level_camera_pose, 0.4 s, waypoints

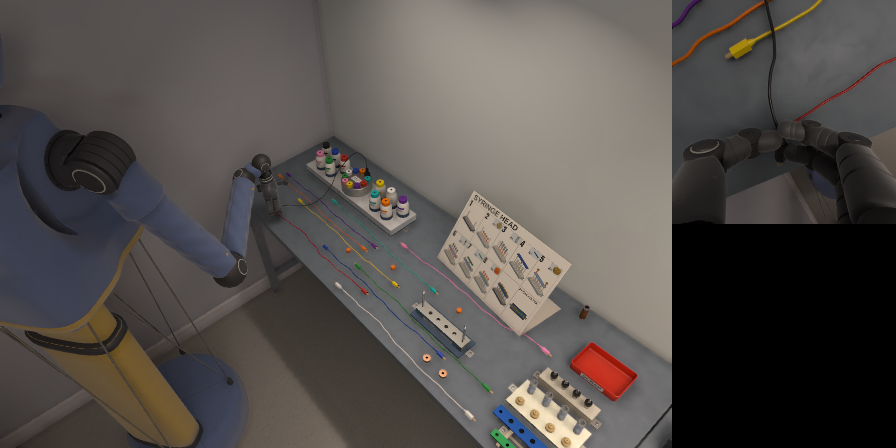R -406 1369 1507, 4 100 3, 11 3 -99, 0, tips 0 -14 160, 15 2 158, -15 11 160. Base. Camera 1402, -7 70 71, 99 10 0
R398842627504600503511503401000t500500500i500500500m500500500 B500500500

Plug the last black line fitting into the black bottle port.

R408825642517597518525514404000t500513492i500494497m500488495
